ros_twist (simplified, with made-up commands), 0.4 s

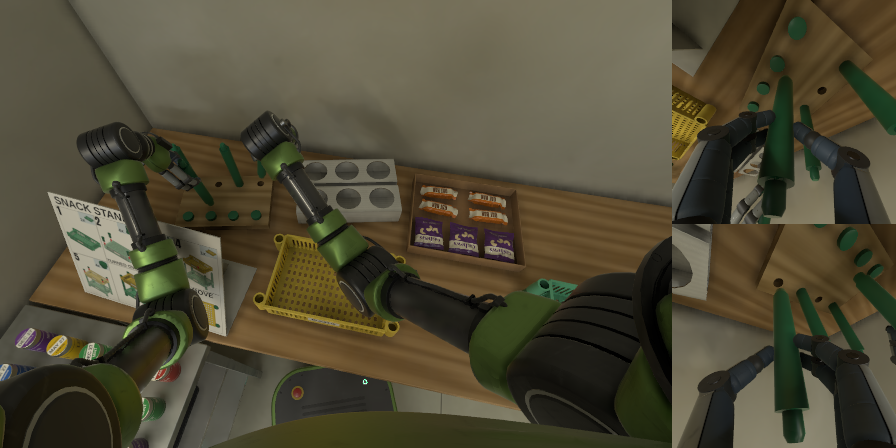R 711 101 203, 50 43 -75, -49 85 17, 18, tips 0 -16 144, 12 18 147, -12 18 146. L 656 295 190, 12 -33 -94, 94 34 0, 17, tips 0 16 144, 12 -17 145, -12 -18 146. Base. Camera 103 -6 812, 50 -7 -86, -14 -99 0

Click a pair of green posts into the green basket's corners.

right_twist: {linear: {x: -0.090, y: -0.254, z: 0.034}, angular: {x: 1.13, y: -0.25, z: -0.97}}
right_gripper: {position: 0.002}
right_thumb: {thumb_x: 0.000, thumb_y: 0.019, thumb_z: -0.021}
right_index: {index_x: 0.000, index_y: -0.019, index_z: -0.015}
right_middle: {middle_x: 0.000, middle_y: -0.019, middle_z: -0.015}
left_twist: {linear: {x: -0.114, y: -0.252, z: 0.032}, angular: {x: -0.07, y: 0.00, z: -0.25}}
left_gripper: {position: 0.002}
left_thumb: {thumb_x: 0.000, thumb_y: 0.000, thumb_z: 0.000}
left_index: {index_x: 0.000, index_y: 0.000, index_z: 0.000}
left_middle: {middle_x: 0.000, middle_y: 0.000, middle_z: 0.000}
cmd_vel: {linear: {x: 0.000, y: 0.000}, angular: {z: 0.000}}
